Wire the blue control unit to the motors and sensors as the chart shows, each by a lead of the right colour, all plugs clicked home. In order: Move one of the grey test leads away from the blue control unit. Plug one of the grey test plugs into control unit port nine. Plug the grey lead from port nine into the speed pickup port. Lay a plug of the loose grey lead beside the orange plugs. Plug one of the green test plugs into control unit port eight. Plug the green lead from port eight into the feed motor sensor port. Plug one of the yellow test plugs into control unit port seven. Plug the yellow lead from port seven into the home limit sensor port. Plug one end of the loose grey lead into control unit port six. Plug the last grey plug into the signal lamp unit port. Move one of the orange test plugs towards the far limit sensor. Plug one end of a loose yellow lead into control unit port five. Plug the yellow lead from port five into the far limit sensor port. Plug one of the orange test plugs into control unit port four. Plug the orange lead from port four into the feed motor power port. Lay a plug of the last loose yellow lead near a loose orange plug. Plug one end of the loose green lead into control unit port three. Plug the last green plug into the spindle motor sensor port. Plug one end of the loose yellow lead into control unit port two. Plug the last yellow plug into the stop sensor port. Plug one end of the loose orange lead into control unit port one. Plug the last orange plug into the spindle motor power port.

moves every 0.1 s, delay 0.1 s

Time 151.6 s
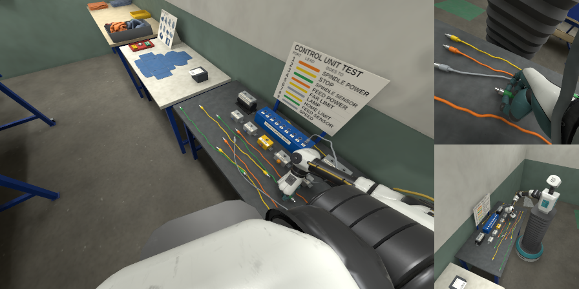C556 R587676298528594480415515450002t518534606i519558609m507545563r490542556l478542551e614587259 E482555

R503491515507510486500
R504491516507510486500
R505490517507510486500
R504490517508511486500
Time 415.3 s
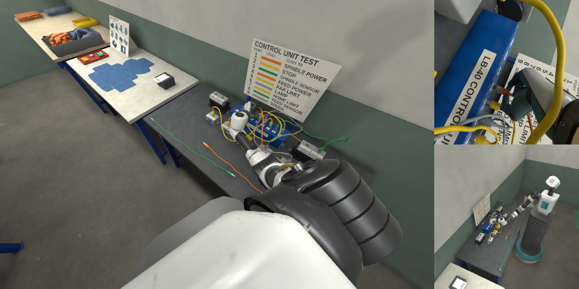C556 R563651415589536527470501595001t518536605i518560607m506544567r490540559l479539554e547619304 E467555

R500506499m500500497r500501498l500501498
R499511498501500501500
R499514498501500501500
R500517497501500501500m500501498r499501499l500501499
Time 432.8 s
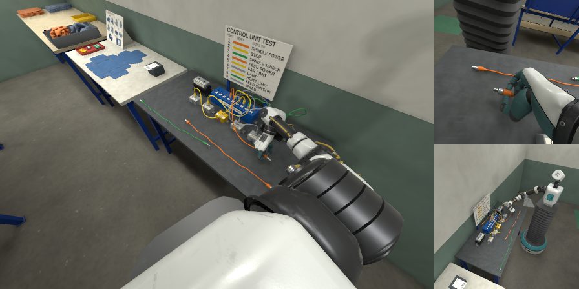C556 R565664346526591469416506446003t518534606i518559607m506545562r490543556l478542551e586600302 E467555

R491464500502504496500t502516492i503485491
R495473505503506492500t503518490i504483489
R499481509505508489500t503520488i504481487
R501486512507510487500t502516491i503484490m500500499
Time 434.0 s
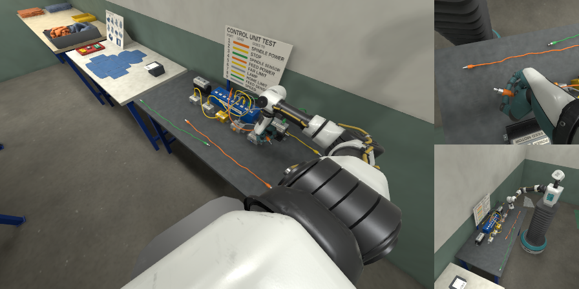C556 R567642358558578478419558491003t518534606i520559607m506545562r490543555l478542551e596585304 E467555

R501484510511511489500
R501485510512511489500
R500485510513510490500
R500485510513509490500
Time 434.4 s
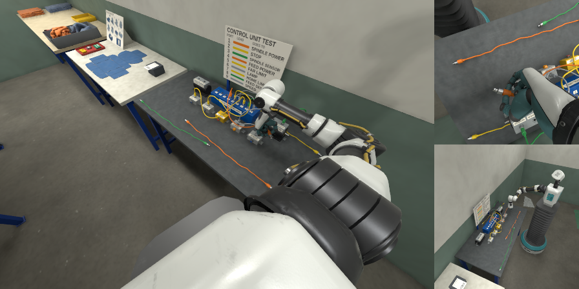C556 R568636363567572481429569515003t518534606i520559607m506545562r490543555l478542551e596584304 E467555

R501484510514509490500
R501484510514510491500
R502484511515509491500
R502485512515509492500
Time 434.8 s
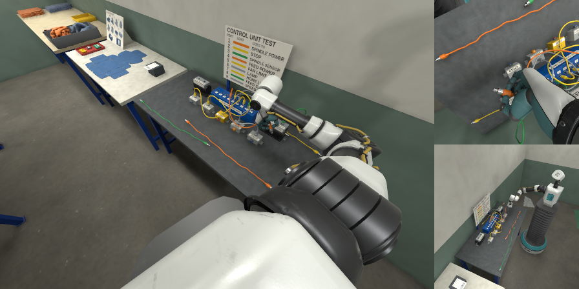C556 R569630368574566485443573538003t518534606i520559607m506545562r490543555l478542551e594588304 E467555

R502485512515508492500t502510496i501489493m500500501
R503485512516508493500t502513494i501486491r500500501
R503485512517507493500t503516492i503485490
R504485513517507493500t503518490i502483488
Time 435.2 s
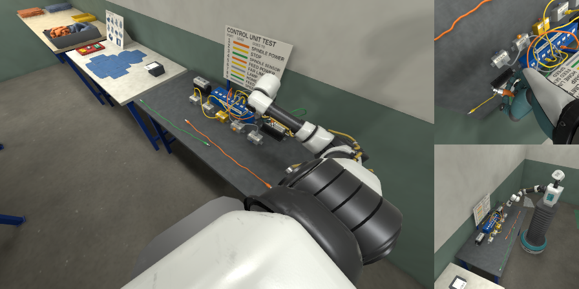C556 R571624373579561491456566561003t518534606i521558607m506545563r490543556l478542551e591593303 E467555

R504486514517506494500t503515492i500485490
R505487515518505495500t503518490i504484489
R507488516518505495500t503520489i504482488
R508488517518504495500t502516492i503485491m500500499r499500499
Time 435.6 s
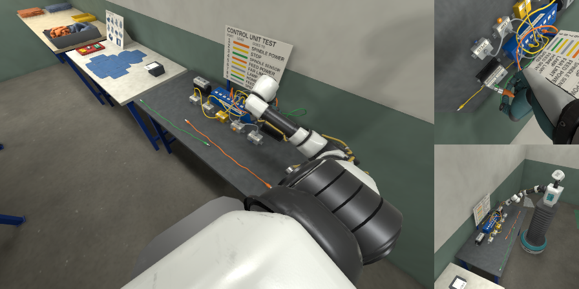C556 R574618380583556498467551579003t519534606i519558606m506545563r490543556l478542551e588597302 E467555

R508489518519503495500t501512495i502489494r499501498l500501499
R509490519519502496500t501510496i502490495r500500499
R511491521519502497500i502490494
R513492523519501497500i502490494
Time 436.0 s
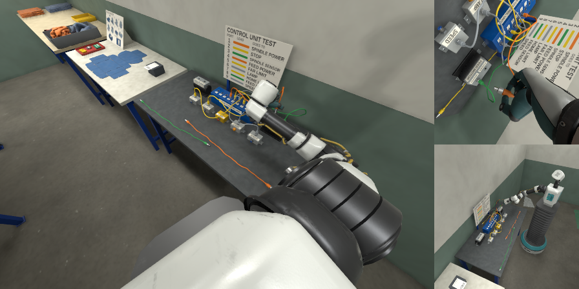C556 R579614389586550509473530592003t519534606i518558607m506545562r490543555l478543550e589598300 E467555

R514494525520499497500t501511495m500500501l500499501
R516496526519498498500t501514493i503488493
R517499527519498498500t501516491i503486491
R516505525516498498500t502519489i501483488l501500500
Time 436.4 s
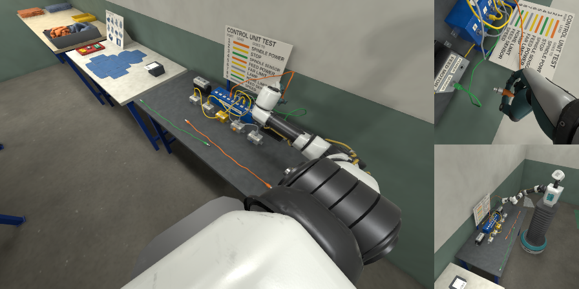C556 R585613399587544521473507596003t518534606i524558607m506545562r490543555l477542551e591597299 E467555

R513513521513497499500t503520488i498482487
R508525514509498500500t504522487i502480486
R503536506
R500543501502499499500
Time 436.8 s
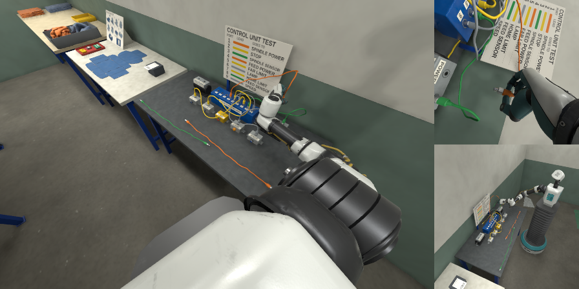C556 R590621407587539530471492595003t518534606i519558606m506545563r490543555l478542551e588601297 E467555

R499543499501499499500t503519489i503483489
R499540498t503514493i502487493m500500498r500501499l500501499
R499533499t502510495i501491495
R499524500t502509496m500500499
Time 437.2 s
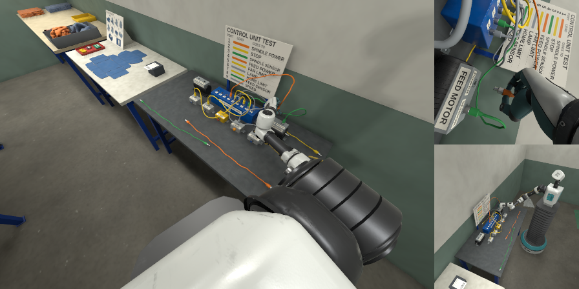C556 R590639407587538531470491595003t519534606i519558606m506545562r490544555l478542550e580611294 E467555

R499516499i502491495m500500501r499500501l500500501
R499508499
hold
hold
